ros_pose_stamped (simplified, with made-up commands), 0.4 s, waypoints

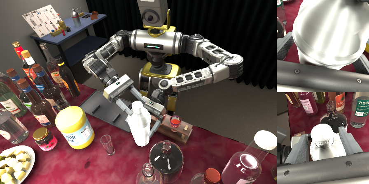R 592 80 233, 32 83 -46, 93 -36 0, 62. L 603 83 121, 89 -31 -35, -33 -95 0, 110. Base. Camera 965 272 694, -66 -31 -68, -35 93 -9
right_pose: {position: {x: 0.5922, y: 0.0795, z: 0.2330}, orientation: {x: -0.704, y: -0.483, z: -0.430, w: 0.293}}
right_gripper: {position: 0.0624}
left_pose: {position: {x: 0.6028, y: 0.0827, z: 0.1207}, orientation: {x: 0.810, y: -0.134, z: 0.563, w: 0.096}}
left_gripper: {position: 0.1096}
base: {forward: 0.0000, left: 0.0000, turn_left: 0.000}

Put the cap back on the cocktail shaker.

right_pose: {position: {x: 0.5780, y: 0.0424, z: 0.2531}, orientation: {x: -0.704, y: -0.483, z: -0.430, w: 0.292}}
left_pose: {position: {x: 0.5701, y: 0.0952, z: 0.1334}, orientation: {x: 0.810, y: -0.134, z: 0.562, w: 0.096}}
left_gripper: {position: 0.1100}
base: {forward: 0.0001, left: 0.0002, turn_left: 0.000}
